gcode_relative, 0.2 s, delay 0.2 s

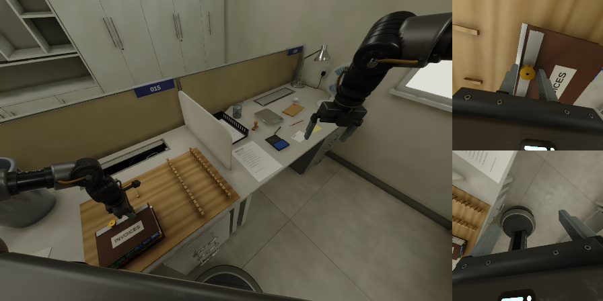R 568 -285 428, 0 0 -100, 0 -100 0, 110. L 343 464 99, 0 0 -100, -71 -70 0, 35. Base. Camera 130 10 776, 69 8 -72, 12 -99 0

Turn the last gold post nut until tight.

T2 G91 G1 X0.3 Y0.0 Z-0.6 A0.1 B0.0 C1.1 S0.4
